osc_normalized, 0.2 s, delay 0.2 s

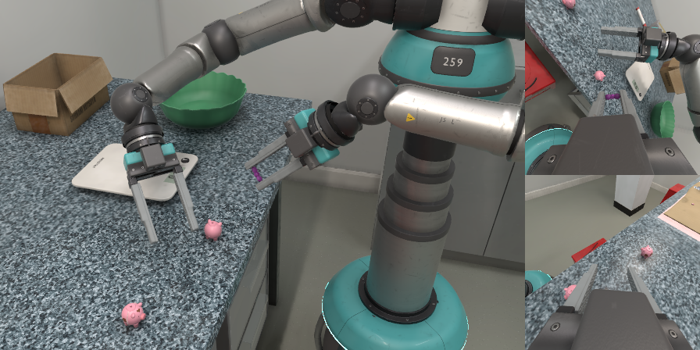R 377 -398 830, 57 51 -65, 66 -75 -1, 56. L 282 -281 897, -5 -72 -69, -41 -61 67, 27. Camera 932 -99 1350, -80 -22 -56, -26 97 0

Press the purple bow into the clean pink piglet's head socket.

[-0.135, 0.010, -0.011, 0.002, -0.003, 0.209, -0.40, 0.000, 0.000, 0.000, 0.000, 0.000, 0.000, 1.00]
